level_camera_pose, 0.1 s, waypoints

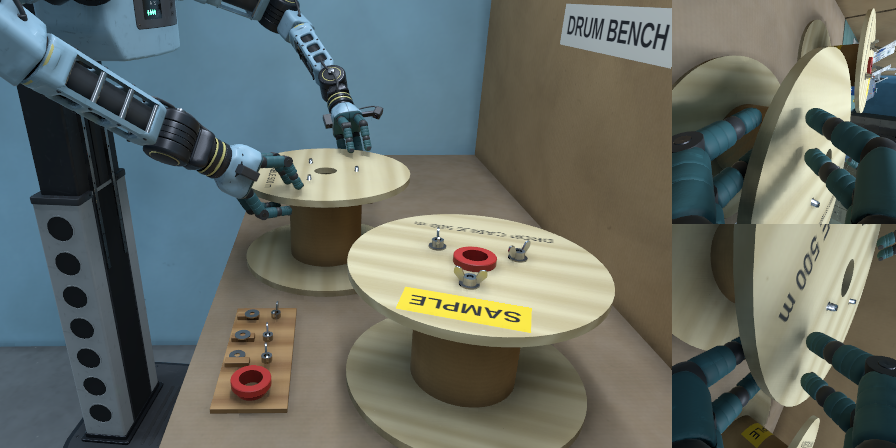R -86 317 865, 69 56 45, 40 -82 41, 33, tips 19 -24 130, 19 25 130, -19 22 129, -19 -25 130. L 48 317 1111, 24 54 -81, 5 -84 -55, 32, tips 19 24 130, 19 -25 131, -19 -23 130, -19 25 130. Base. Camera 1299, 0 40 92, 100 0 0
R479579466569556545540418541033t500500500i500500500m500500500r500500500 L512579528524554419505416445032t500500500i500500500m500500500r500500500 B500500500

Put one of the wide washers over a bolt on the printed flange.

R477580454565564542545424547038t500497500i500502500m500505502r500498501 L514578544524554419505416446038t500504500i500496500m500496500r500503501
